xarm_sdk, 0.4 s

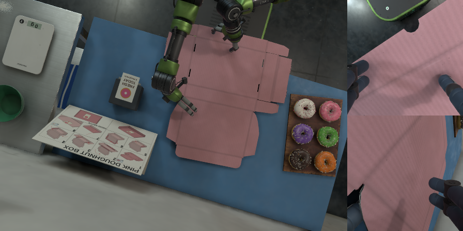R 699 -117 49, 33 72 -61, 25 56 79, 63, tips 0 -41 146, 12 39 146, -12 39 146. L 364 -49 43, 2 -12 -99, 55 83 -9, 94, tips 0 55 148, 12 -56 149, -12 -56 149. Base. Camera 793 -157 1377, -3 -1 -100, -28 96 0
right.set_servo_cartesian([699.3, -117.1, 49.3, 127.9, 0.2, 155.4])
right.set_gripper_position(424)
right.move_thumb(0.0, -40.8, 145.7)
right.move_index(11.5, 39.2, 146.4)
right.move_middle(-11.5, 39.2, 146.4)
left.set_servo_cartesian([364.3, -48.9, 43.2, -174.9, 4.7, 147.2])
left.set_gripper_position(632)
left.move_thumb(0.0, 54.6, 147.5)
left.move_index(11.5, -56.2, 148.8)
left.move_middle(-11.5, -56.2, 148.8)
base.move(0.0, 0.0, 0.0)

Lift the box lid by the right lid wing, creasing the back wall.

right.set_servo_cartesian([699.3, -117.1, 49.2, 128.0, 0.2, 155.4])
right.set_gripper_position(423)
right.move_thumb(0.0, -40.6, 145.6)
right.move_index(11.5, 39.3, 146.4)
right.move_middle(-11.5, 39.3, 146.4)
left.set_servo_cartesian([398.3, -36.0, 47.3, -172.3, 18.4, 154.5])
left.set_gripper_position(636)
left.move_thumb(0.0, 54.7, 145.9)
left.move_index(11.5, -56.0, 146.4)
left.move_middle(-11.5, -56.0, 146.4)
base.move(0.1, 0.2, 0.0)
